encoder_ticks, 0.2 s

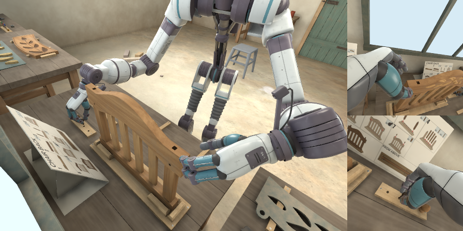R joints 21 26 10 101 21 -71 9, 648 -477 770, 0 0 -100, 98 -22 0, 5, tips 21 43 153, 34 70 155, 9 67 154. L joints 57 31 -9 90 77 -78 22, 791 211 1098, -16 -74 -65, -98 21 0, 56, tips 21 -20 154, 33 -96 155, 9 -96 154. Torso joints 509. Base. Camera 1083 277 1465, -69 -33 -65, -49 87 7
2291,2343,2162,3202,2285,1246,2151,5,21,43,153,34,70,155,9,67,154,2695,2403,1940,3067,2926,1160,2303,56,21,-20,154,33,-96,155,9,-96,154,509,0,0,2048

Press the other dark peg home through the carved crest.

2298,2351,2165,3219,2291,1221,2155,0,22,49,151,33,65,153,8,65,154,2695,2403,1940,3067,2926,1160,2303,56,21,-20,154,33,-96,155,9,-97,154,509,0,0,2048
